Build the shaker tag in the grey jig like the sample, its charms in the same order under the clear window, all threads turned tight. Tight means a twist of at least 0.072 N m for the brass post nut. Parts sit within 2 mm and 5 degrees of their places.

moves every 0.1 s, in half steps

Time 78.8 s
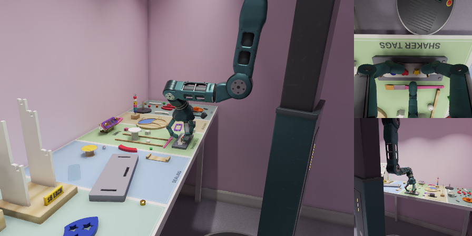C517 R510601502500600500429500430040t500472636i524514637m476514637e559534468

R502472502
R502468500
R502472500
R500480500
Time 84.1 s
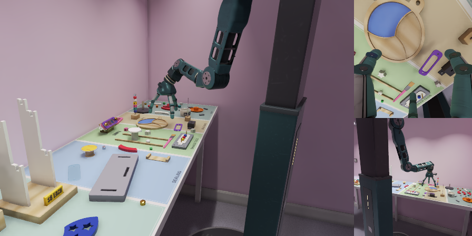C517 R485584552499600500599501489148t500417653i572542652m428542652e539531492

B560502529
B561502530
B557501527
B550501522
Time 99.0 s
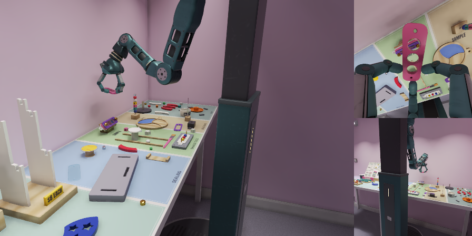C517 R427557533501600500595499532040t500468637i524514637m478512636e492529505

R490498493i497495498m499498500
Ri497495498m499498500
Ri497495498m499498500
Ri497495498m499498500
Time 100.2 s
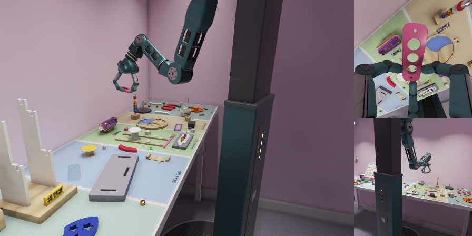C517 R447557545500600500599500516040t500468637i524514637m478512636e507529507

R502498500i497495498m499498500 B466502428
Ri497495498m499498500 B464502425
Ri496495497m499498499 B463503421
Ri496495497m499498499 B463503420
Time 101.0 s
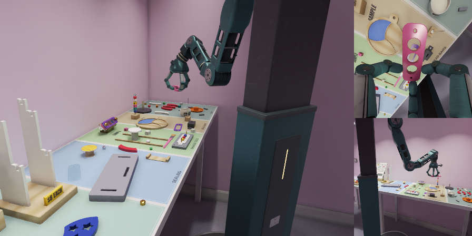C517 R508557558500600500596500471040t500468637i524514637m479512636e545529498

Ri496495497m501499499 B473502443
Ri497495498 B477501452
R498502500i497495498 B482501463
R496502500i497495498m500499500 B487501473
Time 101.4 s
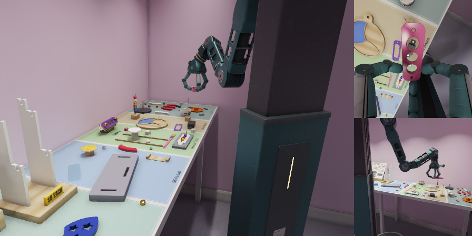C517 R528557556500600500590500457039t500468637i524514637m479512635e556529491

Ri497496498m500499500 B493501483
R496500502i497496498m500499500 B496501494
Ri497496498m500499500 B491501501
Ri497496498m500499500 B480501506
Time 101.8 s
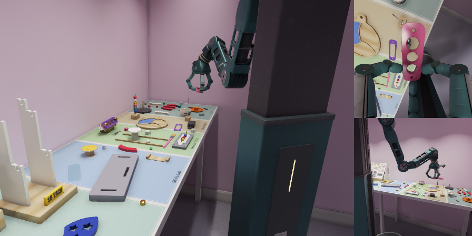C517 R532557554500600499589500455039t500468637i524514637m479512635e558529488

Ri497496498m499498500 B467500511
Ri497496498m499498500 B455500516
Ri497496498m499498500 B445499518
R502496494i496495498m502499499 B439499519
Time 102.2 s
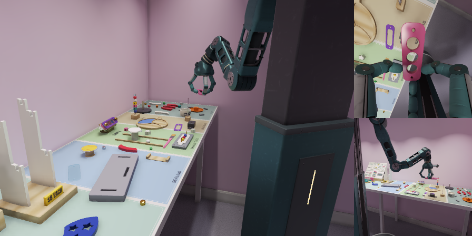C517 R534557536500600499591499458039t500468637i524514637m479512635e563529471

Ri497495498 B436499520
Ri497495498m501499500 B436499519
Ri497496498m500499500 B439499519
R500500500i497496498m500499500 B444499517
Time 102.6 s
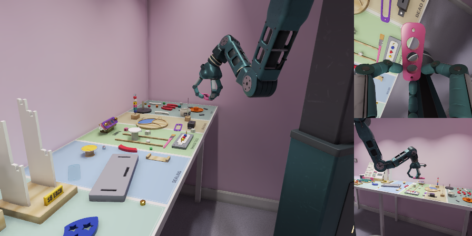C517 R539557508500600500593500462039t500468637i524514637m480512635e570529445

Ri497496498m500499500 B452499514
Ri497496498m500499500 B462499511
Ri498496498m500499500 B474499508
Ri498496498m500498499 B487500504
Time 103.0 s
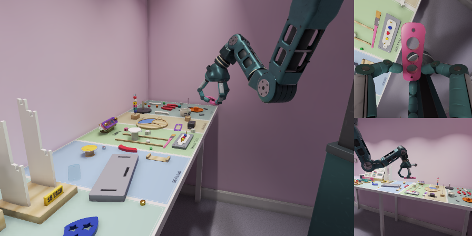C517 R542557490500600500594500466039t500468637i524514637m479512635e575529428

Ri498496498m500498499
Rt500504499i498496498m500498499
Ri498496498m500498500
Ri498496498m500498500
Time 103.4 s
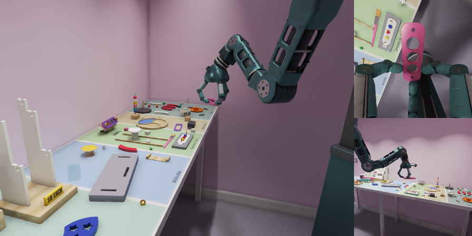C517 R541558490500600500594499466039t500468637i524514637m480512635e575529428

Ri497496498m500498500
Ri497496498m500498499
Ri497496498m500498499
Ri497496498m500497499
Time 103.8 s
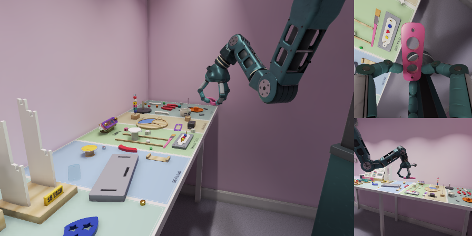C517 R542557490500600500594500466039t500469637i524514637m480512635e576529428

Ri497496498m500497500
Ri497496498m500497500
R494508500500502500500i497496498m500497500
R482520503500506500500i497496498m500497499
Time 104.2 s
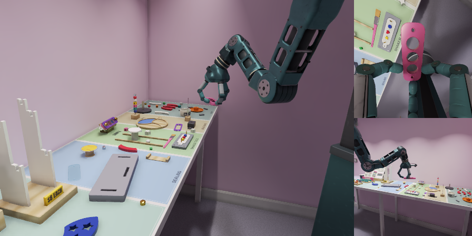C517 R541558490500600500594500465039t500469637i524514637m480512635e575529428

R463540508498512500500i497496498m500497499
R447560511498518500500i497496498m500497499
R435576514498522500500i497496498m500497499
R429584515498526500500i497496498m500497499
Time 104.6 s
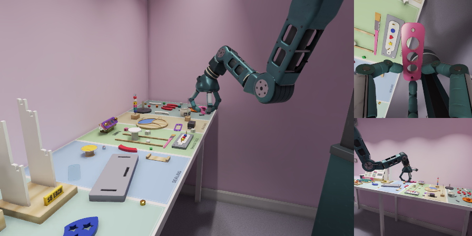C517 R531570492501600497589498454039t500469637i524514637m480512635e572528427

R427584515498526502500i498496498m500497499
R429582513498524502500i498496498m500497499
R437574512498522500500t500504498i498496498m500497500
R447560511500518500500i497496498m500497500
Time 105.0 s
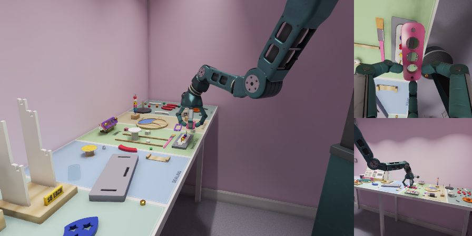C517 R516587495500600494579496439039t500469637i524514637m480512635e565525432

R461542510500514500500i497496498m500497500
R476528506500510502500t500503498i497496498m500497499
R486514503i497496498m500497499
R494506500i497496498m500497499
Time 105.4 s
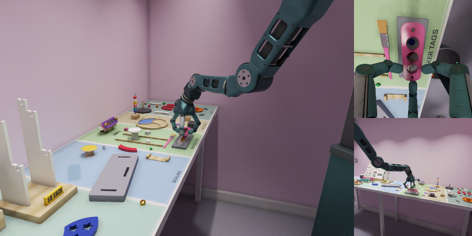C517 R510594497500600494575496433039t500469637i524514637m480512635e560522435

Ri497496498m500497499
R500500500i497496498m500497499
Ri497496498m500497499
Ri498496498m500497499
Ri498496498m500497499
Ri498496498m500497499
Ri498496498m500497499
Ri498496499m500497500
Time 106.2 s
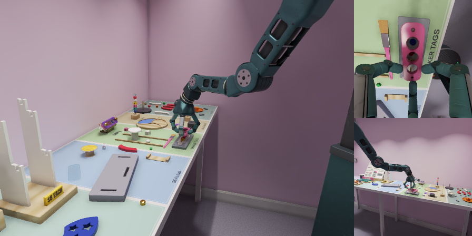C517 R510595497499600494575497434039t500469637i524514637m480512635e560522435

R500500500500502498500i498496499m500497500
R498504498504506494500i498496498m500497500
R494510498509510487500i497496498m500497500
R494514498509510489500i497496498m500497499
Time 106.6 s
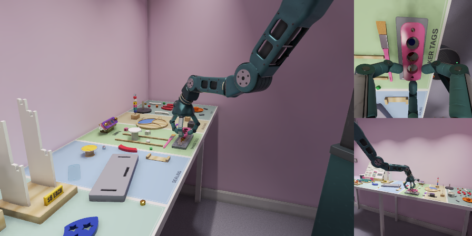C517 R510596497504600497572495430039t500469637i525514637m480512635e558522435

R496516498i497496498m500497499
R500520498i497496498m500497499
R500520500t500503499i497496498m500497499
R500518500i497496498m500498499
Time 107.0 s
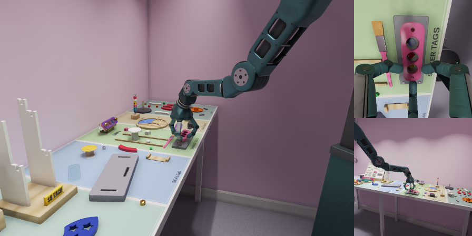C517 R509600497506600499570495429039t500469637i524514637m480512635e557521435

R500516500i497496498m500498499
R500510500i497496498m500498500
Ri497496498m500498500
Ri497496498m500498500
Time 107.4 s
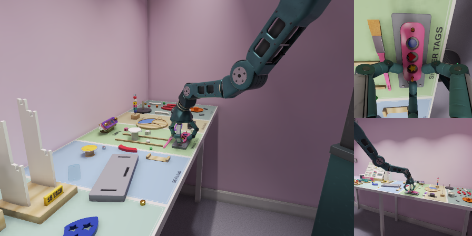C517 R509602497506600499570495429039t500469637i524514637m480512635e556521436

R500500500i497496498m500498500
Ri497496498m500498500
Ri497496498m500498500
Ri497496498m500498500
Ri497496498m500498500
Ri498496498m500498499
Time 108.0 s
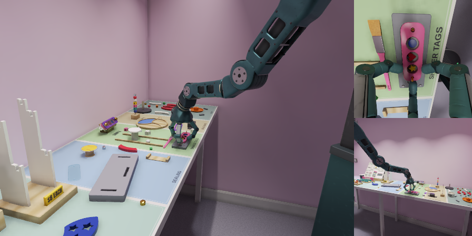C517 R509602497506600499570495429039t500469637i524514637m480512635e556521436

Rt500501499i499498499
Rt500500501i501500500m499500500
Rt500499500
Rt500498503i502501500m498501500
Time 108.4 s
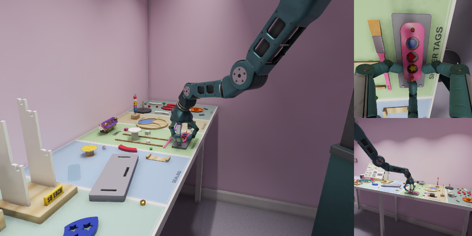C517 R509602497506600499570495429040t500468638i525515637m479512635e556521436

Rt500498503i502501500m498501500
Ri504502500m495503501
Rt500500499m494503502
Rt500501497i501501500
Rt500501497m497502501
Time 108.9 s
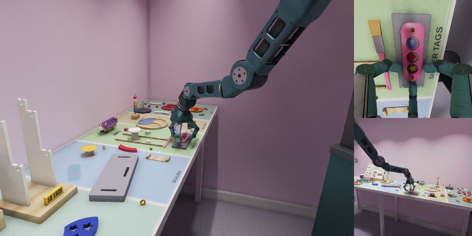C517 R509602497506600499570495429048t500467639i529516637m474515636e556521436

Ri500500499
hold
hold
R500496500
R500494500
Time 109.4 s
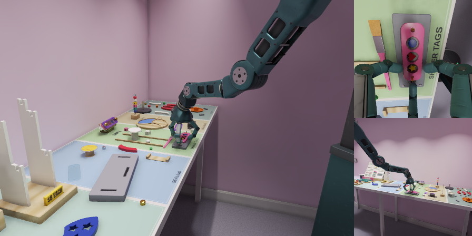C517 R509601497506600499570495429048t500468637i528516636m472516637e556521436

R500488500
R500480500
R500474500
R502474500
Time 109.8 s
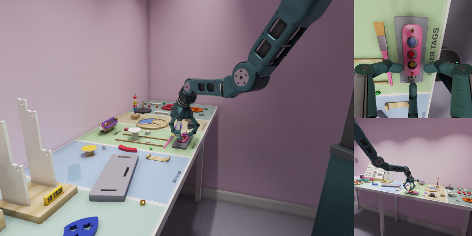C517 R509597497506600499570495429048t500468637i528516636m472516637e557522434

R502480500
R500486500
R498490500
hold
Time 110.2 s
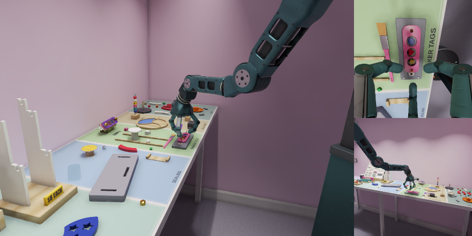C517 R509594497506600499570495429048t500468637i528516636m472516637e558522434

R500498500
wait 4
B500500501
B502500507
B506500518
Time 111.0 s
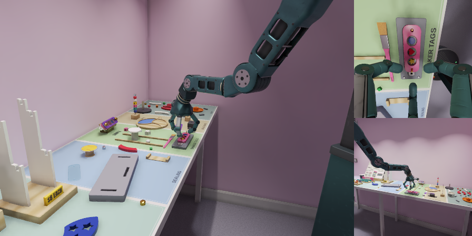C517 R509594496506600499570495429048t500468637i528516636m472516637e557522434

B509500530
R496502502 B512500541
B515501550
R496500500 B518501559
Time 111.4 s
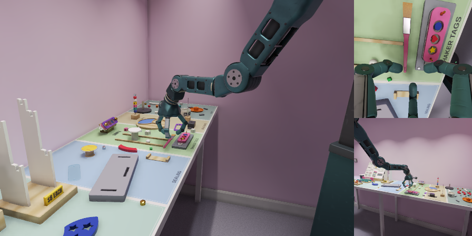C517 R493594490506600499578495438048t500468637i528516636m472516637e549522434

B520501565
B521501571
B523502575
R500500498 B524502579
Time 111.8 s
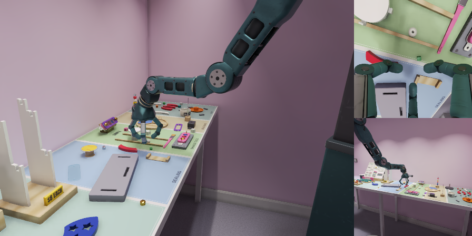C517 R468594475506600501589495455048t500468637i528516636m472516637e534522431

B524502579
B523502577
B523502575
B522502571
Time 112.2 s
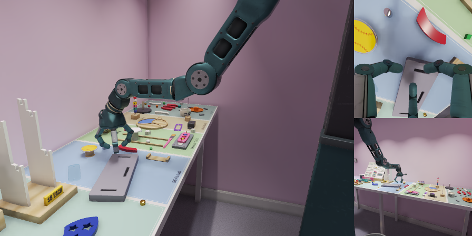C517 R444594452506600502597495478048t500468637i528516636m472516637e519522425

B520501566
B518501559
B515501551
B512501542
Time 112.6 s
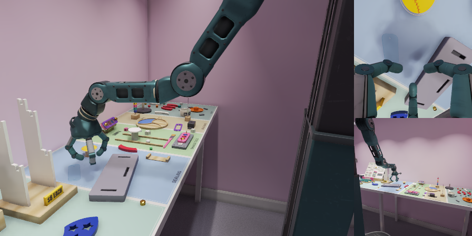C517 R430594431506600503600495495048t500468637i528516636m472516637e508522418

R502498502 B509501531
R502498502500500500500 B506501520
B502501509
R502500502
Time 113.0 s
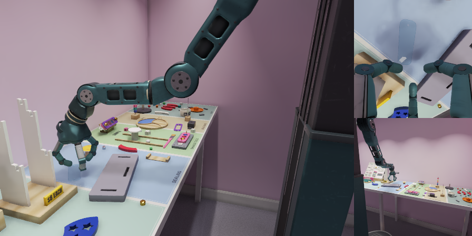C517 R426594423505600504600494502048t500468637i528516636m472516637e505522415

hold
hold
hold
R498500500
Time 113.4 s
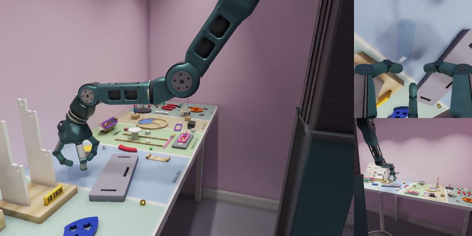C517 R426594423505600504600495502048t500468637i528516636m472516637e505522415

hold
hold
hold
R500500500501500512500 B500500500
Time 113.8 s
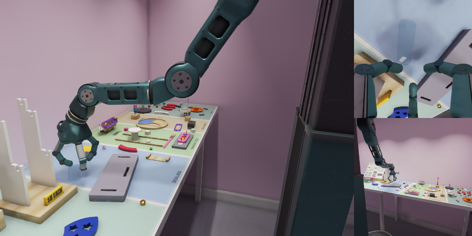C517 R426594423504600504600496502048t500468637i528516636m472516637e505522415

R500502500501500522500
R498504498500498528500
R492504499500496524500
R488504499498498498500
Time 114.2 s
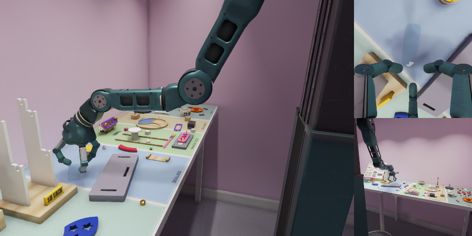C517 R425595423488599504599512504048t500468637i528516636m472516637e514527414

R486504499496498472500
R480502499496496476500
R482506499497496492500
R490504499
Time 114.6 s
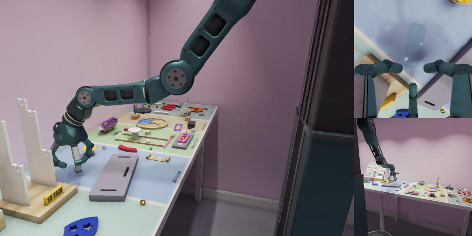C517 R421596422501600501600499506048t500468637i528516636m472516637e502520416

R498498500498500502500
R502498500
hold
R498502500
